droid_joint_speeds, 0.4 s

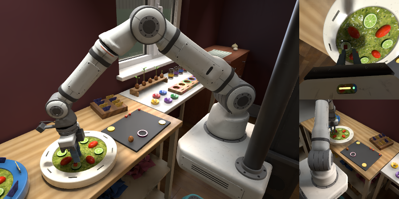R joints -49 49 88 0 49 1, 445 436 879, -7 -8 -99, 74 -67 0, 20. Torso joints 545. Base. Camera -101 689 1406, 56 -69 -45, -77 -64 3

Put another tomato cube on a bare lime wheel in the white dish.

[0.33, -0.21, 0.39, -0.07, -0.24, -0.78, 0.82, 0.000, 0.000, 0.000, 0.000]
